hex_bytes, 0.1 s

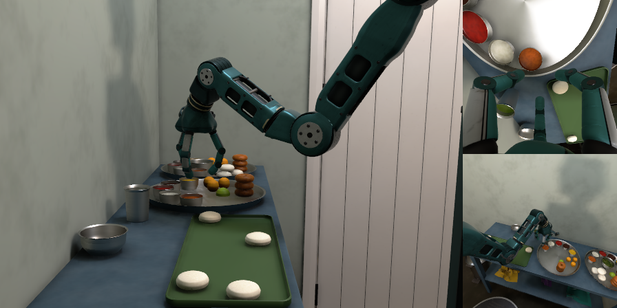R -84 215 1156, -1 100 1, 65 1 -76, 60, tips 0 -39 152, 33 19 152, -33 19 153. Base. Camera 323, 0 15 99, 100 -1 0

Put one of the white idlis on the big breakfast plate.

7A68FC8817F7803724979800800800800800800800800800800800800
